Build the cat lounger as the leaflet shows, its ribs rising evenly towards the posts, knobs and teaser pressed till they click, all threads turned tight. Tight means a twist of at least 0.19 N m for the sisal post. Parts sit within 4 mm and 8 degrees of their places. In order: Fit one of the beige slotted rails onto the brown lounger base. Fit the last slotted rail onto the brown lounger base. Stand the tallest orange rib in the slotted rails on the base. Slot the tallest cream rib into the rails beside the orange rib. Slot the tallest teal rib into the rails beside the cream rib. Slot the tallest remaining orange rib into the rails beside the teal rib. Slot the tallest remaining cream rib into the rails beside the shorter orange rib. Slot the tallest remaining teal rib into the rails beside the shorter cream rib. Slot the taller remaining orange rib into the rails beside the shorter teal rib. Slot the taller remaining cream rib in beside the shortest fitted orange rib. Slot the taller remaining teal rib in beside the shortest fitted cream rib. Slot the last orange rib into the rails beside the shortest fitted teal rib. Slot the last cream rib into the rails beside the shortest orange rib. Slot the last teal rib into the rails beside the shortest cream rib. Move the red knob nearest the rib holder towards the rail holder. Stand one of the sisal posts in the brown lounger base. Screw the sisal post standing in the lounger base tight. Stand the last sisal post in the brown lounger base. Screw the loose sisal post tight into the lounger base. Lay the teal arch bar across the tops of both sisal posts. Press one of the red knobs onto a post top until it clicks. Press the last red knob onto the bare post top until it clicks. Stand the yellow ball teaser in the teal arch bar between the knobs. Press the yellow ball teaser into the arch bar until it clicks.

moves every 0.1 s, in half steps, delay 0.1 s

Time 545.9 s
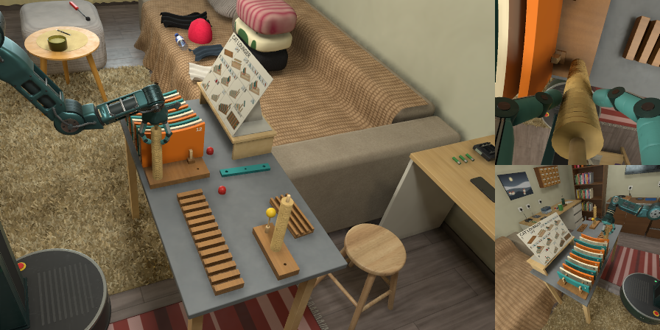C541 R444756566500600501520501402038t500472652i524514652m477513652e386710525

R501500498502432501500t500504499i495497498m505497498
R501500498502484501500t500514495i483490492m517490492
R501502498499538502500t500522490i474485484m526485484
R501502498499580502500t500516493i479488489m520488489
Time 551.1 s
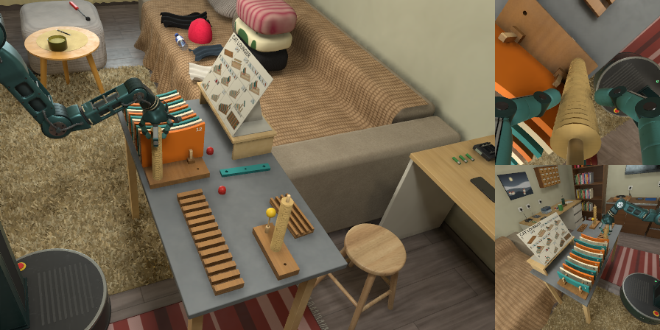C541 R444756566500600501421500438045t500469652i527516652m474515652e374716524

R501500498
R501488498500498500500
R501474498500496500500
R503458499500494500500
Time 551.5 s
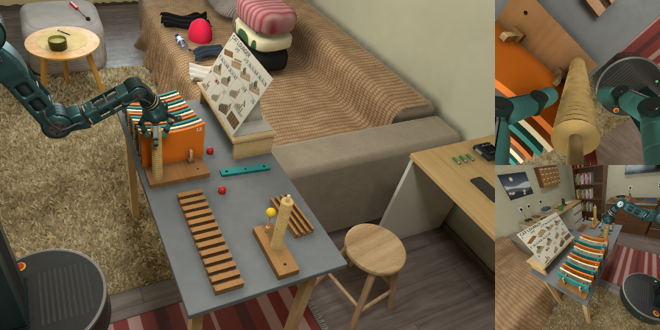C541 R444754566500600501422500437049t500466652i529516652m472516652e374716524

R501448498500492500500m499500500
R501444498500492500500
R501446498500492500500t500497500i503502500m497502500
R502458497499494502500
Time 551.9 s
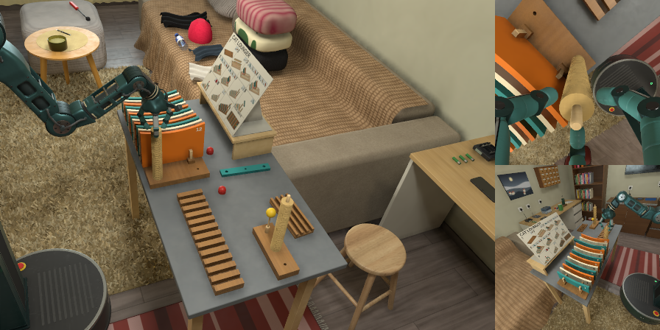C541 R444743566500600501425501434050t500466652i529517652m471517652e377715526

R502468492499496502500t500498500
R508472475499496502500
R515472455
R524476435497494501500
